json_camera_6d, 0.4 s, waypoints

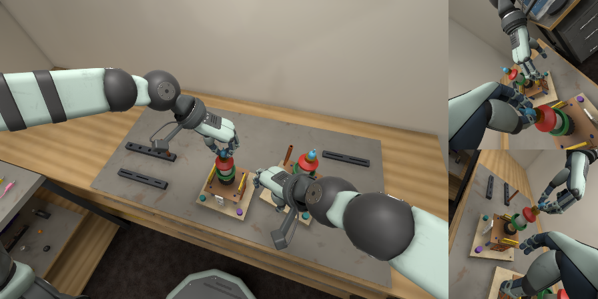R 103 107 487, 7 55 83, -51 -70 50, 59, tips 12 4 104, 20 75 105, 5 75 105, -8 34 56. L -5 5 501, 8 54 84, -99 -3 11, 8, tips 13 -31 104, 21 -51 105, 5 -51 105, -8 -36 47. Base. Camera 675, -7 -55 -83
{"right": {"position": [0.103, 0.107, 0.487], "rotation": [-0.857, 0.460, -0.234, -0.511, -0.699, 0.500], "gripper": 0.059, "thumb": [0.012, 0.004, 0.104], "index": [0.020, 0.075, 0.105], "middle": [0.005, 0.075, 0.105], "ring": [-0.008, 0.034, 0.056]}, "left": {"position": [-0.005, 0.005, 0.501], "rotation": [-0.086, 0.840, -0.536, -0.993, -0.031, 0.111], "gripper": 0.008, "thumb": [0.013, -0.031, 0.104], "index": [0.021, -0.051, 0.105], "middle": [0.005, -0.051, 0.105], "ring": [-0.008, -0.036, 0.047]}, "base": [0.000, 0.000, 0.000]}

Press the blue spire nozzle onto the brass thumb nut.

{"right": {"position": [0.104, 0.107, 0.487], "rotation": [-0.857, 0.460, -0.234, -0.511, -0.699, 0.500], "gripper": 0.059, "thumb": [0.012, 0.004, 0.104], "index": [0.020, 0.075, 0.105], "middle": [0.005, 0.075, 0.105], "ring": [-0.008, 0.034, 0.055]}, "left": {"position": [-0.004, 0.005, 0.502], "rotation": [-0.086, 0.840, -0.536, -0.993, -0.030, 0.111], "gripper": 0.000, "thumb": [0.015, -0.050, 0.097], "index": [0.018, -0.042, 0.101], "middle": [0.005, -0.042, 0.101], "ring": [-0.008, -0.037, 0.046]}, "base": [0.000, 0.000, 0.000]}
